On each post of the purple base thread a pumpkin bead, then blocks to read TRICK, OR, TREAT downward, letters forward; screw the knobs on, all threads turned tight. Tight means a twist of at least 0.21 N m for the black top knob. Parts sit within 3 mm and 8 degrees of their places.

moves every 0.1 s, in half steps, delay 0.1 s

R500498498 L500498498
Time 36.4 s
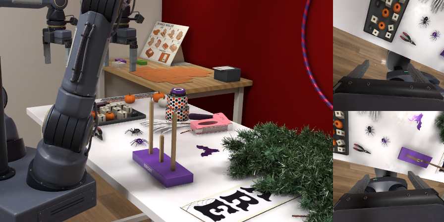C516 R464571614500600500578500438110e462514536 L403579666500600500578500438110e341516619

B499502495
B497506482
B494511464
B492516448
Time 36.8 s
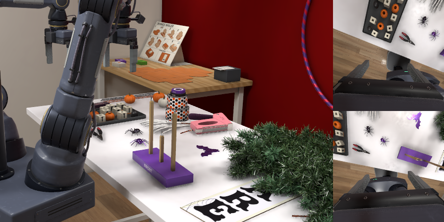C516 R465571611500600500575500434110e459514533 L406579666500600500575500434110e341516621

B490519437
R498500498 B490521431
B490520434
B492518444
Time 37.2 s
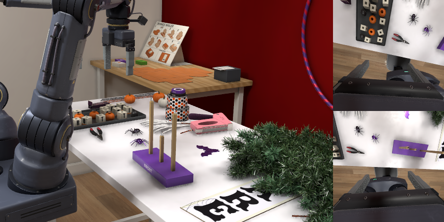C516 R465571600500600500563500423110e449514525 L416579663500600500563500423110e344516629

B493514456
B496508473
hold
hold
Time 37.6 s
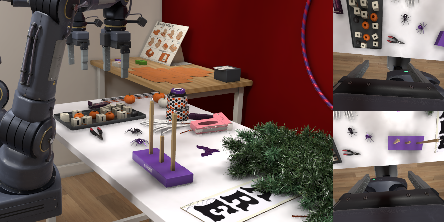C516 R464571593500600500555500416110e438514519 L422579662500600500555500416110e348516636

hold
hold
hold
R505498482
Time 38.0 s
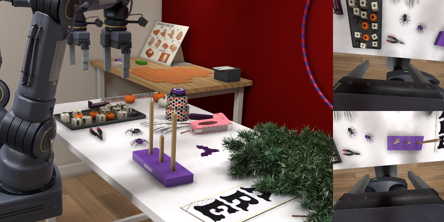C516 R464571593500600500555500416110e438514519 L422579661500600500555500416110e348516636

R516498465
R528500440
R537500424
R544498407
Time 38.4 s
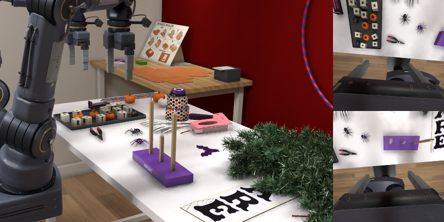C516 R469571583500600500555500416110e436514512 L422579661500600500555500416110e348516636

R546498403
R548500399
R550500399
R550498397
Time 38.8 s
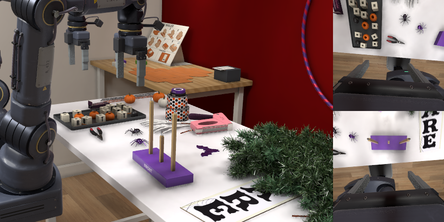C516 R478571565500600500555500416110e433515503 L422579661500600500555500416110e348516636

R548498399
R546498401
R548498399
R548498401
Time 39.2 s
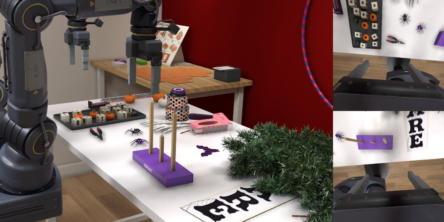C516 R490571542500600500555501417110e427517496 L422579661500600500555500416110e348516636

R550498399
R548500403
R548500401
R548500399
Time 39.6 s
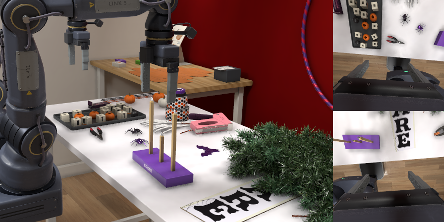C516 R499571524500600500555501416110e426517496 L422579661500600500555500416110e348516636

R546498403
R543498413
R538498426
R525498446
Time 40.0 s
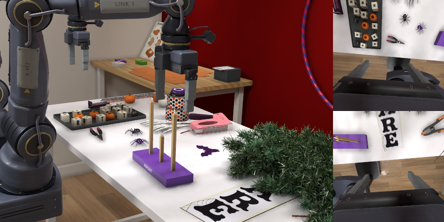C516 R509571504499600500555501416110e431516501 L422579661500600500555500416110e348516636

R514498467
R505498484
hold
R498500498
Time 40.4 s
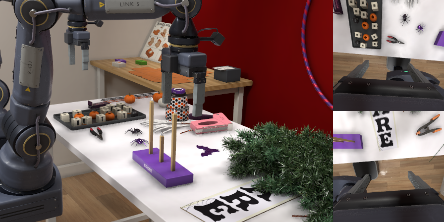C516 R512571499500600500555500416110e434516503 L422579661500600500555500416110e348516636

hold
hold
L498500502500498500500
L498504506502494504500
L501508512506488508500
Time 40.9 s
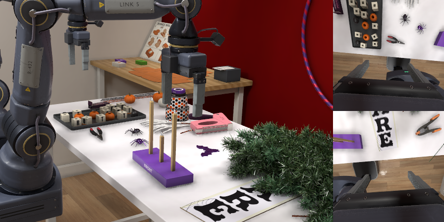C516 R512571499500600500555500416110e434516503 L422579662500600500556500417110e348516636

R498498500 L505512518511480509500
L507516524515474511500
L508520530519466515500e542504524
L510524535521462515500e546508529
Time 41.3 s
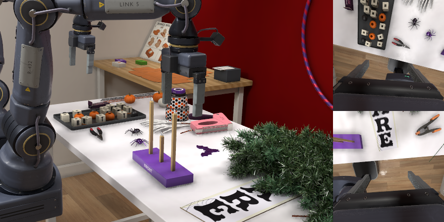C516 R512571499500600500555500416110e434516503 L424583666489599509570514430110e356516639

L513526541525458515500e552512533
L519530545531454512500e556516535
L521530547535452508500e558520539
L523534549536450504500e559526541
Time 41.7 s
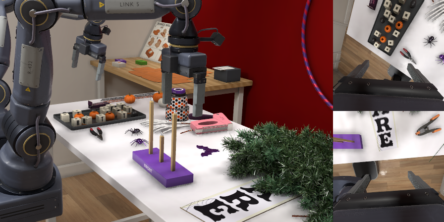C516 R512571499500600500555500416110e434516503 L427588674477595521584530455110e364518645

L527536550538450500500e559532545
L529538548540450496500e557536547
L529538546540452492500e553540547
L529538544537454488500e549544545
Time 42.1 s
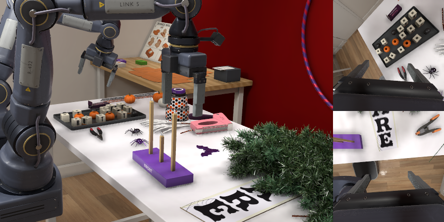C516 R512571499500600500555500416110e433516503 L433596684467587536593537496110e376524654

L529538542537456484500e545546543
L528538538535458482500e539546542
L524536533531462480500e532546538
L522532529529468480500e526544534
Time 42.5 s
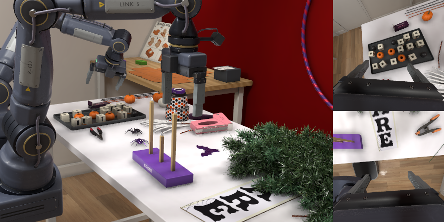C516 R512571499500600500555500416110e433516503 L440605694463580547591520537110e387536665

L518528525525472482500e522540529
L513524521519476485500e517534523
L511520515515480487500e513528519
L507512510511488489500e509518513
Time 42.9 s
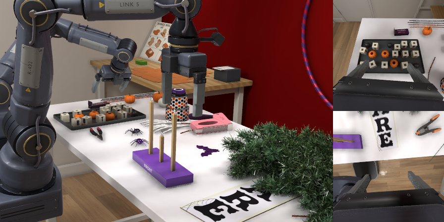C516 R512571499500600500555500416110e433516503 L444610698463577551584505553110e390542669

L502506504506494494500
L498502502502498498500
hold
hold
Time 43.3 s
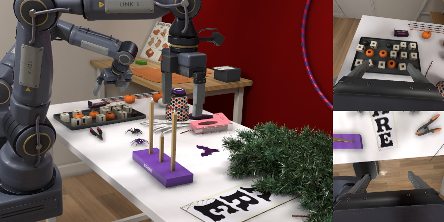C516 R512571499500600500555500416110e433516503 L444611699463577553582500557110e391544671

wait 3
L496498498
hold
hold
L498498500
hold
L498498500500500500460
L496500500500504500460
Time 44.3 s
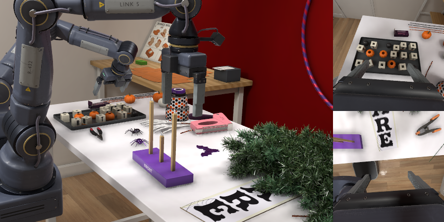C516 R512571499500600500555500416110e433516503 L444611699463577553582500557110e390544670

L494502502500508500460
L492504506500514500500
L491506509500518500460
L487510511500526500460
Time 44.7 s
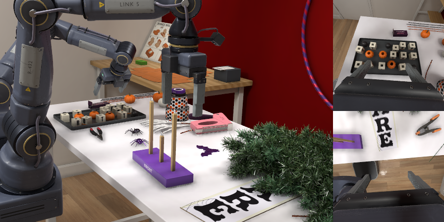C516 R512571499500600500555500416110e433516503 L444611700466577555585500553093e389543671

L483512513500532500468
L481514517500536500500
L483514517500536498500
L483514515500536498500e448488503
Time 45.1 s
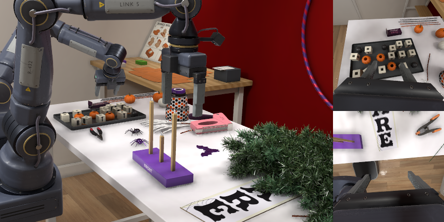C516 R512571499500600500555500416110e433516503 L440614703480576562595500530050e379539671

L483514515500538500500e448490503
L483514515500538500500
L485512513500538500500
L483514513500538500500
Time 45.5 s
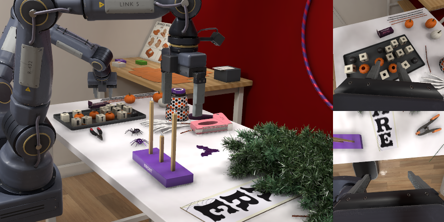C516 R512571499500600500555500416110e433516503 L438617706495576564600500508047e371537671

L481514513500538500500
L483514513498536500500
L483512513498536498500
L483514513500538498500
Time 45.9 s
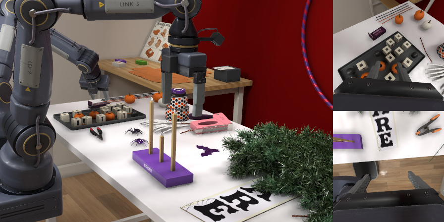C516 R512571499500600500555500416110e433516503 L435620708512576563598501481047e361534669

L483514511500538500500
L483514511500538500500
L483512509500536500500e463498490
L483512509500532500500
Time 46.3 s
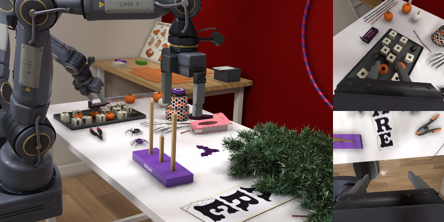C516 R512571499500600500555500416110e433516503 L432623711529577557590500455047e353532665

L486508507500524500500
L490504505500516498500
L496502500500510498500
L496502500500506500500
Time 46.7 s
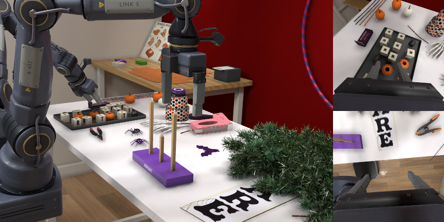C516 R512571500500600500555500416110e434516503 L429625713539576551579500439047e348531664

L496502500500506500500
hold
hold
hold
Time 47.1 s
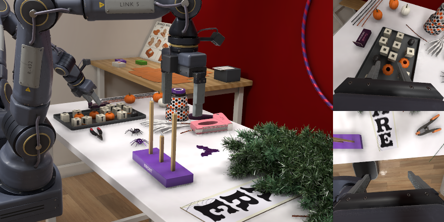C516 R512571500500600500555500416110e434516503 L429626713541577550577500437047e347531664

hold
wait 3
L500512498
L502526498
L502540498
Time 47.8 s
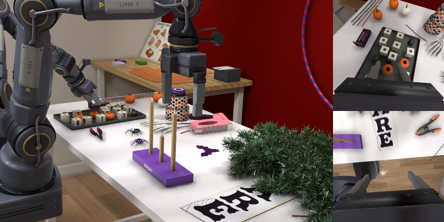C516 R512571499500600500555500416110e434516503 L429627713541576550577500437047e347532664

L500544498
L498542498
L498534500
L498524500
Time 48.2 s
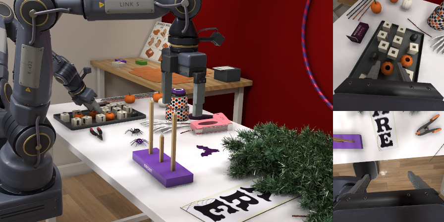C516 R512571500500600500555500416110e434516503 L429636713541577550577500437047e348538671

L498518500
hold
hold
L498498498
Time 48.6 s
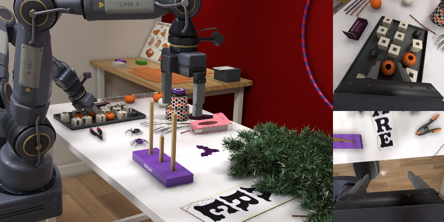C516 R512571500500600500555500416110e433516503 L429640713541577550577500437047e348542674

hold
L498498498500500502497
hold
hold
hold
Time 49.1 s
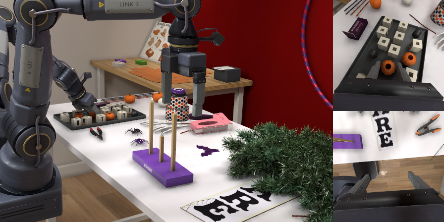C516 R512571500500600500555500416110e433516503 L429639713540577550577500437047e348541674

hold
hold
L498500500500500498497
hold
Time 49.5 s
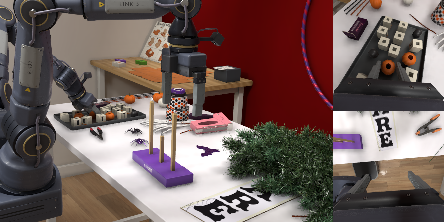C516 R512571500500600500555500416110e433516503 L429639713540577550577500437040e348541674

L498500498500500500497
L500498498
L500498498500500500497
hold
